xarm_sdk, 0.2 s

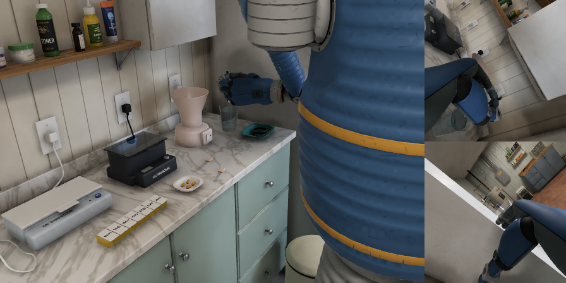R 561 -58 505, 91 39 -14, 39 -92 0, 154, tips 26 -17 196, 37 167 199, 7 168 200, -22 168 194. L 820 256 232, 95 31 5, 30 -95 12, 0, tips 30 -62 176, 34 -85 179, 11 -70 114, -18 -65 101. Camera -677 514 624, 91 -11 -40, -14 -99 -5
right.set_servo_cartesian([560.7, -58.0, 504.6, 179.6, -81.8, 23.6])
right.set_gripper_position(850)
right.move_thumb(26.3, -17.3, 196.4)
right.move_index(37.1, 167.0, 198.5)
right.move_middle(7.0, 167.8, 199.6)
right.move_ring(-22.1, 168.4, 193.7)
left.set_servo_cartesian([820.3, 256.2, 231.8, 69.3, -82.4, 128.6])
left.set_gripper_position(0)
left.move_thumb(29.6, -62.1, 175.8)
left.move_index(33.8, -84.8, 178.8)
left.move_middle(10.8, -69.9, 114.3)
left.move_ring(-18.3, -64.8, 101.4)

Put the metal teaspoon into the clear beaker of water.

right.set_servo_cartesian([560.8, -58.0, 504.5, 179.5, -81.8, 23.6])
left.set_servo_cartesian([819.6, 256.2, 198.1, 66.9, -82.1, 130.9])
left.set_gripper_position(1)
left.move_thumb(30.2, -65.6, 174.4)
left.move_index(34.3, -81.4, 177.1)
left.move_middle(10.7, -69.9, 114.2)
left.move_ring(-18.4, -64.8, 101.8)
